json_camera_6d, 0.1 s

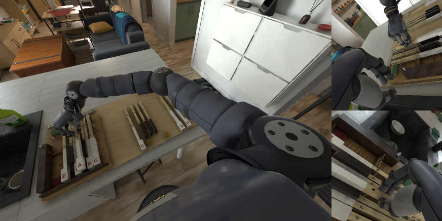R -406 98 552, -3 63 78, -89 35 -31, 6, tips 14 36 125, 24 57 126, 6 58 125, -10 42 56, -22 42 51. L -627 169 334, 17 40 90, -55 80 -25, 14, tips 15 -32 124, 23 -61 125, 6 -61 125, -10 -40 66, -21 -39 59. Base. Camera 1499, 0 -62 -79
{"right": {"position": [-0.406, 0.098, 0.552], "rotation": [0.464, 0.696, -0.548, -0.885, 0.345, -0.312], "gripper": 0.006, "thumb": [0.014, 0.036, 0.125], "index": [0.024, 0.057, 0.126], "middle": [0.006, 0.058, 0.125], "ring": [-0.010, 0.042, 0.056], "little": [-0.022, 0.042, 0.051]}, "left": {"position": [-0.627, 0.169, 0.334], "rotation": [0.817, 0.454, -0.356, -0.551, 0.796, -0.249], "gripper": 0.014, "thumb": [0.015, -0.032, 0.124], "index": [0.023, -0.061, 0.125], "middle": [0.006, -0.061, 0.125], "ring": [-0.010, -0.040, 0.066], "little": [-0.021, -0.039, 0.059]}, "base": [0.000, 0.000, 0.000]}

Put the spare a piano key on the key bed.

{"right": {"position": [-0.406, 0.097, 0.553], "rotation": [0.464, 0.691, -0.554, -0.885, 0.343, -0.315], "gripper": 0.000, "thumb": [0.017, 0.052, 0.119], "index": [0.022, 0.049, 0.123], "middle": [0.006, 0.051, 0.122], "ring": [-0.011, 0.042, 0.056], "little": [-0.021, 0.041, 0.052]}, "left": {"position": [-0.627, 0.169, 0.334], "rotation": [0.817, 0.454, -0.356, -0.552, 0.796, -0.249], "gripper": 0.014, "thumb": [0.015, -0.033, 0.124], "index": [0.023, -0.061, 0.125], "middle": [0.006, -0.061, 0.125], "ring": [-0.010, -0.040, 0.066], "little": [-0.021, -0.039, 0.060]}, "base": [0.000, 0.000, 0.000]}
